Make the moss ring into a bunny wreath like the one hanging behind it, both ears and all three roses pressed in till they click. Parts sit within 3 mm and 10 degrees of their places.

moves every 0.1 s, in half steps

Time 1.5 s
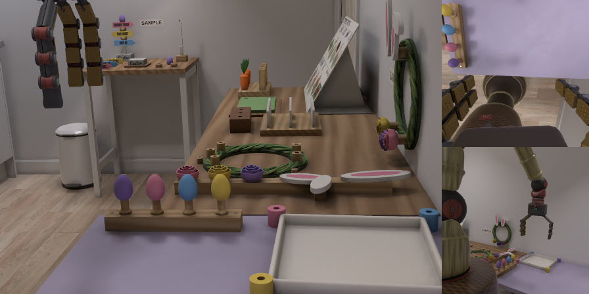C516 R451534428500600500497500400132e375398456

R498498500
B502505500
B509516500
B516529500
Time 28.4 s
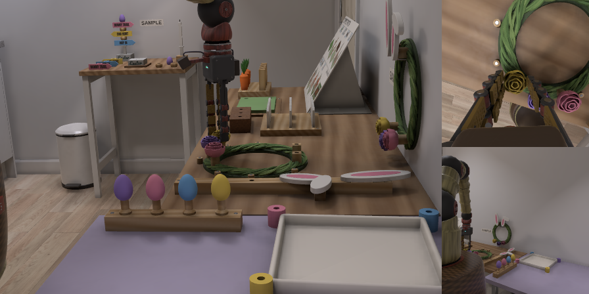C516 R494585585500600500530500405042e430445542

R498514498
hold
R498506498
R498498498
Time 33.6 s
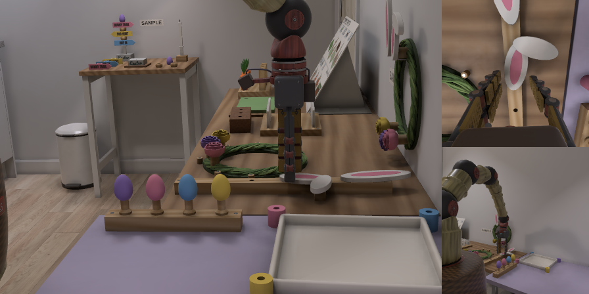C516 R528588518500600500488500401052e448451505

hold
R498498498
hold
R498496498500500500489
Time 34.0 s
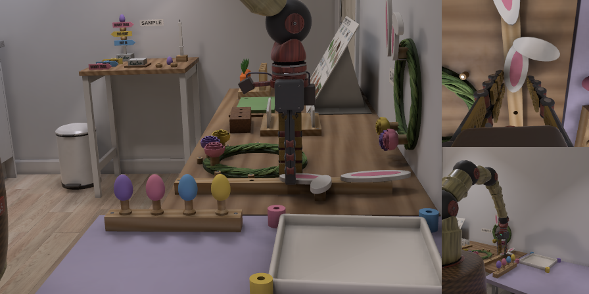C516 R528589518500600500488500401042e448452505

hold
hold
hold
R498496498500500500491
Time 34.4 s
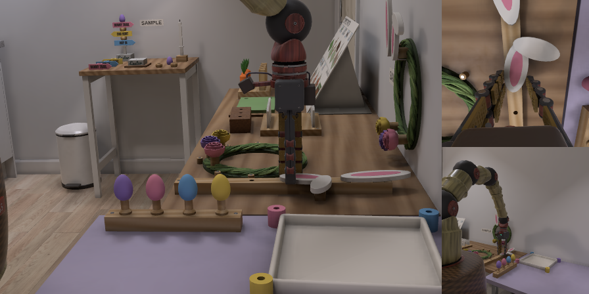C516 R528589518500600500488500401039e448452505

hold
R498494500
R498482500
R498466502
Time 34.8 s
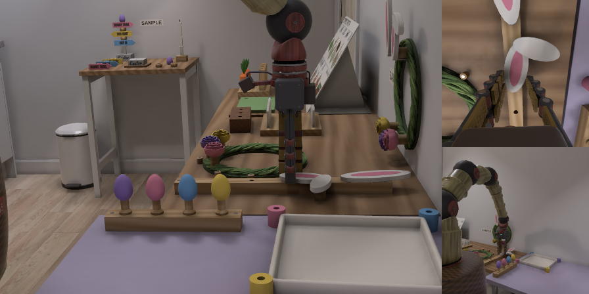C516 R528588518500600500488500401039e448451506

R502446514
R509436534
R517458562
R525488584
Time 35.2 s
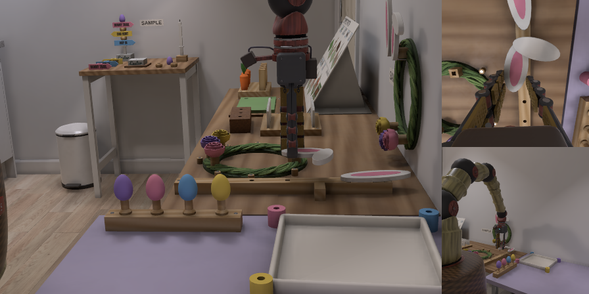C516 R530578526500600500488500401038e446447509

R528502595
R528500595
R524498588
R523496578
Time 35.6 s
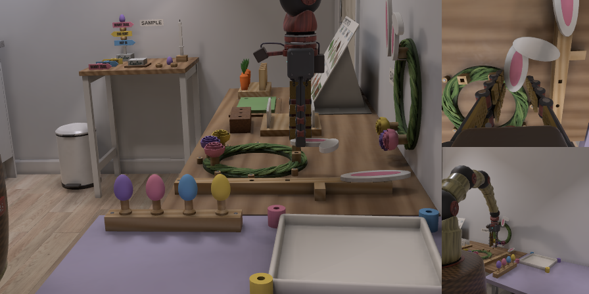C516 R537579547500600499488499401038e449456520

R515498556
R509498534
R502496512
R498494502
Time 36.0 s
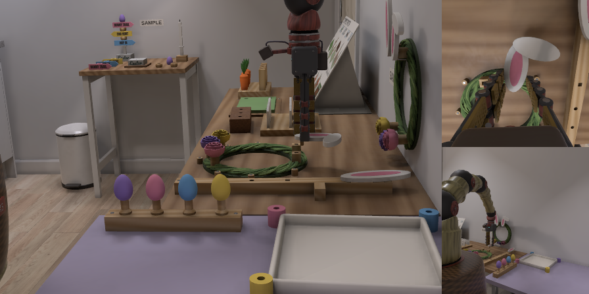C516 R540579556500600500488500401038e450461525

hold
hold
hold
R490500500500502502500
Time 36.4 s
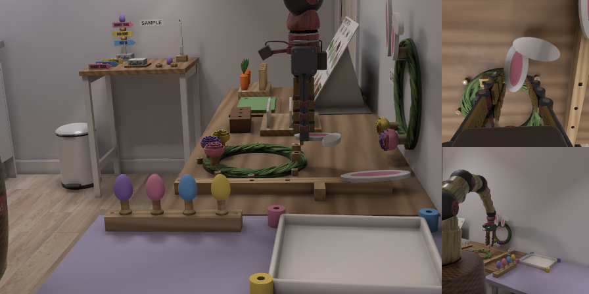C516 R539579556500600500488500401038e450462525

R484504500502502504500
R484508498502500504500
R488508498500500504500
R492508498
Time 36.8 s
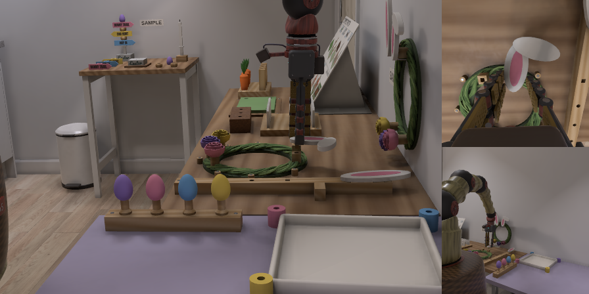C516 R537581556497600500487500401038e450463525

R496508498
R498510498
R498512498
R498514498
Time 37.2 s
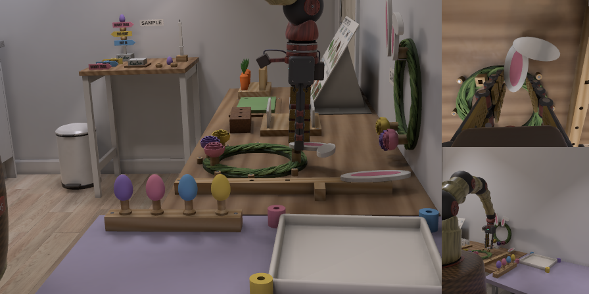C516 R537585556497600500487500401038e451465525

R496518498
R496518498
R496514498
R498516498
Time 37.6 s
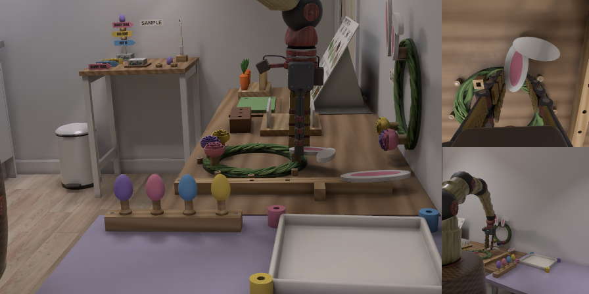C516 R537587556497600500487500401038e452466525

R498514498
R498506498
R496498498
R496492498
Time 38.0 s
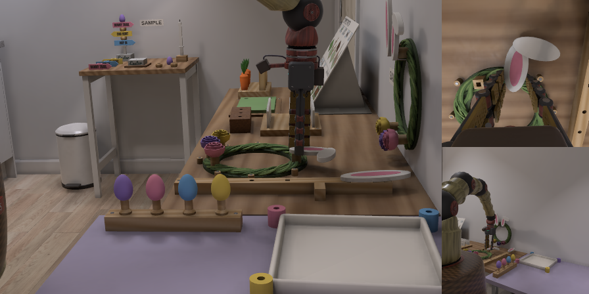C516 R537587556497600500487500401038e452467525

R496488498
hold
R496488498
hold
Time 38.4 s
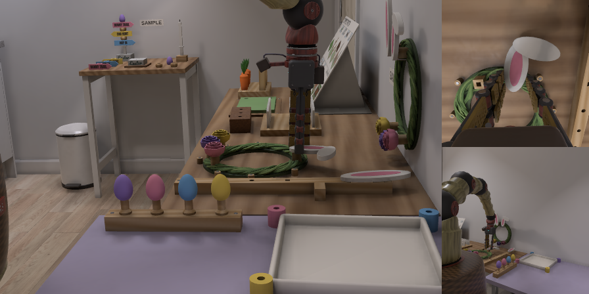C516 R537586556497600500487500401038e451465525

hold
hold
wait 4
R496498498
R496502498502500500514
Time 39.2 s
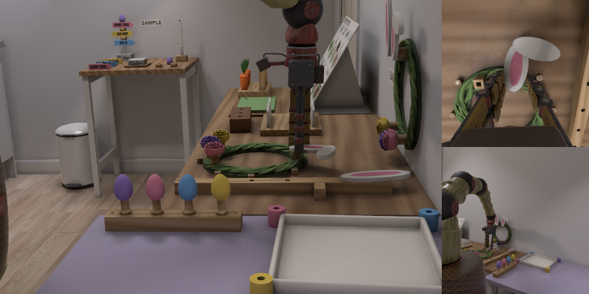C516 R537586556497600500487500401038e451465525

R496502498
R498500498
R498496498
hold
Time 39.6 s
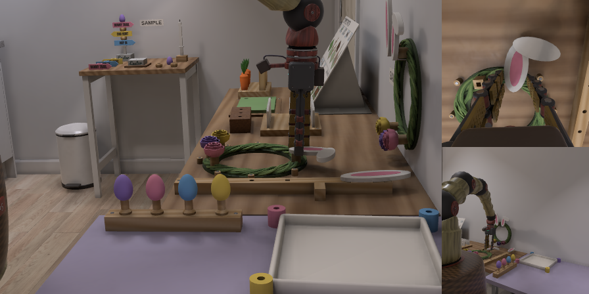C516 R537587556496600501487500401046e451466525

hold
R496494498
R498480498
R502466492500498500500
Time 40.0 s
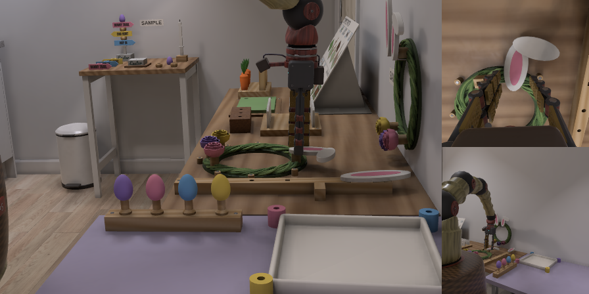C516 R537585556497600501487500401053e451465525

R515464462500488498500
R529474428500478498500
R540484409500474498500
R542494405500474498500
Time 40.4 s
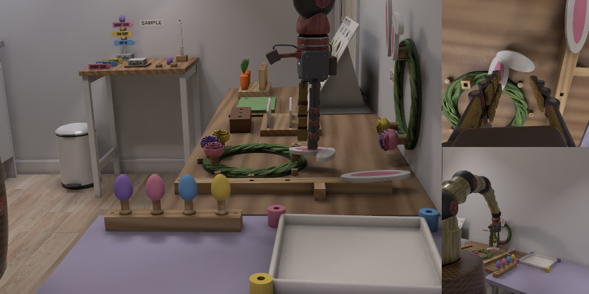C516 R543580543498600500501500400053e453463518

R544498407500474498500
R540500409500474498500
R538506413500474496500
R533514421500476496500
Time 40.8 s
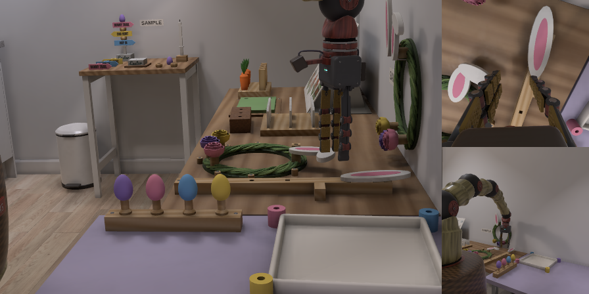C516 R553581524499600501521501402053e457468508

R523516442498486498500
R515512466498494498500
R504504486
hold
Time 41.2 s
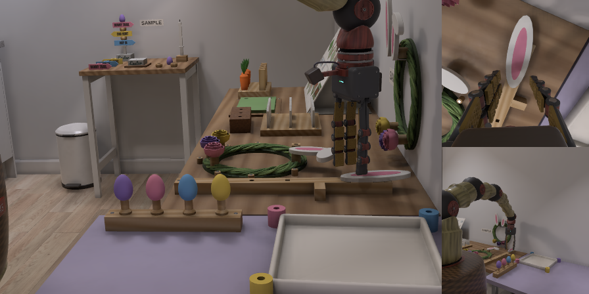C516 R557585515500600500528500404053e460474503

R494496498500500500500
R496496498
hold
R498498498
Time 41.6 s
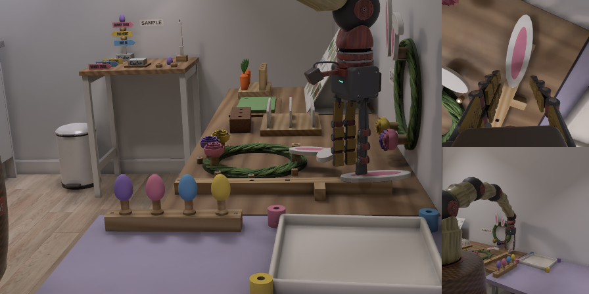C516 R557585515500600500528500404053e460474503

R496506498
R496516496500500500486
R496518496
R496512498
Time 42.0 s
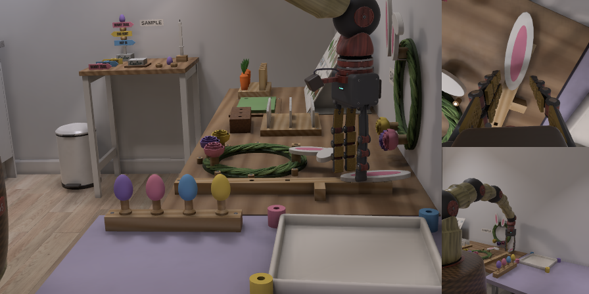C516 R557588514499600500528500404052e460476503

R496504498
hold
hold
R498494500500502500491
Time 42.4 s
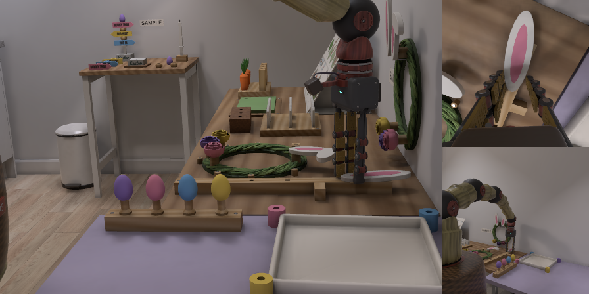C516 R556589514500600500528500404039e460477503

hold
hold
hold
R498496498500498498491
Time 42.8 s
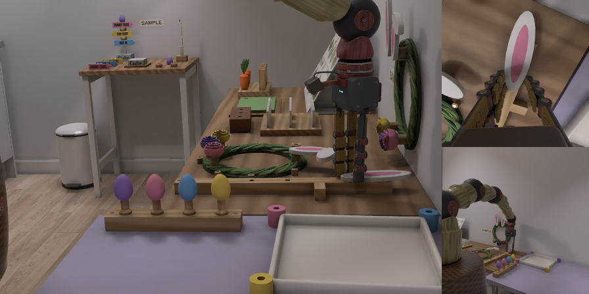C516 R557589515499600500527500404036e461477503

hold
R498494498
R498480498
R496464500
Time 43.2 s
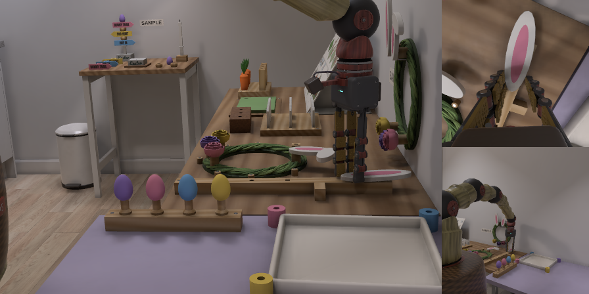C516 R557588515499600500528500404036e460476503

R484444512
R469434529
R451454555500502500500
R439484573
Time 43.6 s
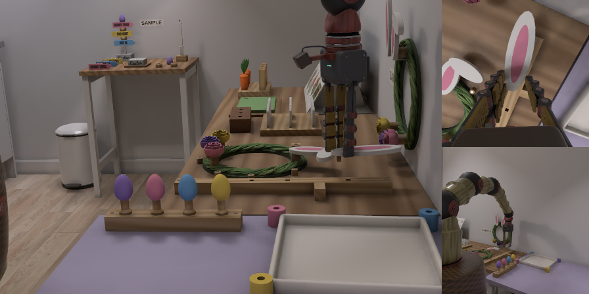C516 R551577521501600500527500404036e455463507

R443500585
R454498589
R468498593
R482498598
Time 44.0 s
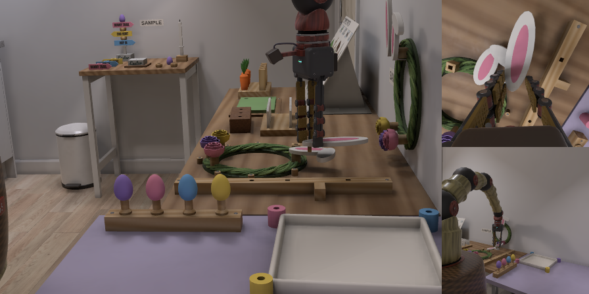C516 R541578542500600499527499404036e451459517

R494496600
R500500600
R504498596
R503498586
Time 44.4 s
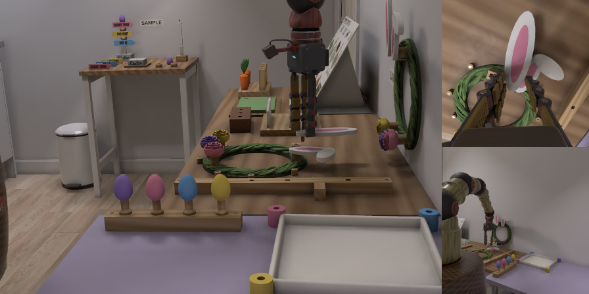C516 R541579564500600499527499404036e451467529

R501496562
R499496538
R498496516
hold
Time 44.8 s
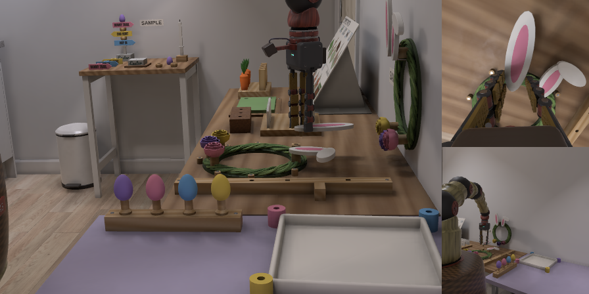C516 R542579574500600499527500404036e451472534

hold
R490498494
R482504494500498502500
R482506494
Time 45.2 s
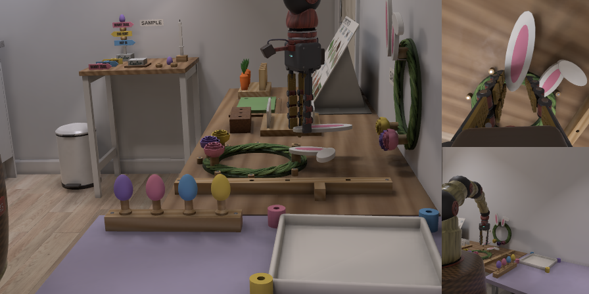C516 R541580574499600500527500404036e451471534

R486510494500498502500
R492510496
R496510498
R498510498
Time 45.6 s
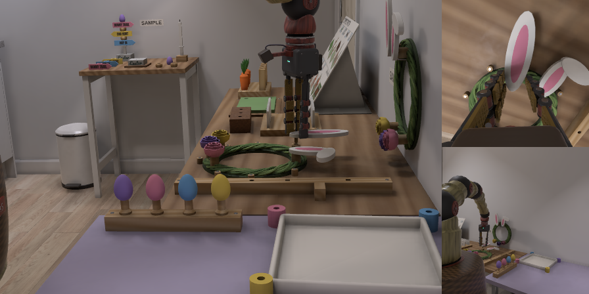C516 R539583573498600500528500404036e451472534

R496512498
R496514498
R496516498
R498516498
